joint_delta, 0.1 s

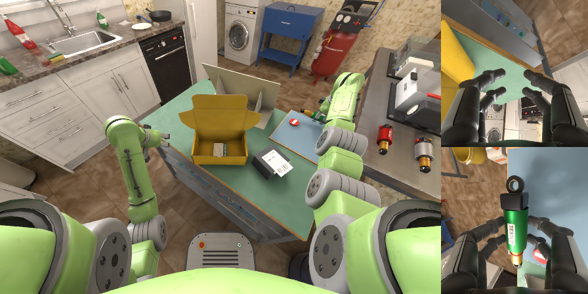R joints 28 59 15 28 148 96 -22, 709 -546 894, 31 -21 -93, -75 54 -38, 33, tips 19 -22 146, 18 28 146, -18 28 146, -18 -22 146. L joints 14 -27 70 92 55 -130 -54, 512 271 923, 53 0 -85, 1 100 0, 30, tips 18 23 146, 18 -23 147, -18 -23 146, -18 23 147. Torso joints 612. Base. Head 0 54. Camera 107 -1 1448, 58 0 -81, 0 -100 0

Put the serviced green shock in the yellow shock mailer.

R500502498498500499500485t500527488i500460482m500461482r500538480 L500500500500500500500499t500499500i500500500m500500500r500500500 B500500500
